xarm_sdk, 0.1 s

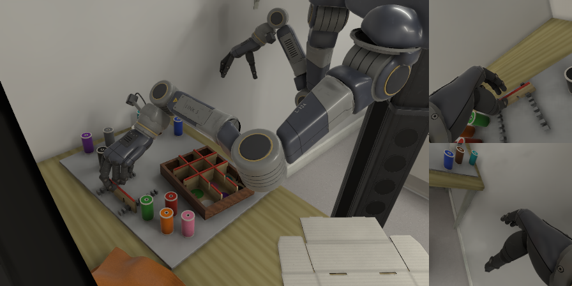R 324 -316 112, 0 0 -100, 100 0 0, 96, tips 15 -12 123, 21 106 124, 4 106 125, -13 107 122, -28 104 102. L 622 250 62, 13 15 -98, -65 -74 -20, 13, tips 15 -33 124, 24 -61 125, 7 -61 125, -10 -40 66, -21 -39 59. Base. Camera 384 872 627, 1 -82 -57, -100 -5 5
right.set_servo_cartesian([324.2, -315.7, 111.9, -179.9, 0.0, 90.0])
right.set_gripper_position(850)
right.move_thumb(14.9, -12.0, 123.1)
right.move_index(21.1, 105.6, 124.2)
right.move_middle(3.9, 106.3, 125.3)
right.move_ring(-12.6, 106.7, 121.6)
right.move_little(-28.2, 104.3, 102.2)
left.set_servo_cartesian([621.9, 250.4, 62.2, -168.2, 0.0, -41.2])
left.set_gripper_position(118)
left.move_thumb(14.9, -32.8, 123.8)
left.move_index(23.9, -61.3, 125.3)
left.move_middle(6.6, -60.9, 125.0)
left.move_ring(-9.8, -40.3, 65.9)
left.move_little(-21.3, -38.8, 59.4)
base.move(0.0, 0.0, 0.0)

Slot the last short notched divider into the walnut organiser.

right.set_servo_cartesian([324.6, -315.9, 111.6, -179.9, 0.0, 90.0])
left.set_servo_cartesian([621.8, 250.5, 58.8, -168.2, 0.1, -41.3])
left.set_gripper_position(108)
left.move_thumb(14.9, -34.4, 123.8)
left.move_index(23.9, -58.8, 125.3)
left.move_middle(6.6, -58.9, 124.9)
left.move_ring(-9.9, -39.9, 66.2)
left.move_little(-21.0, -38.8, 59.5)
base.move(-0.3, 0.0, 0.0)
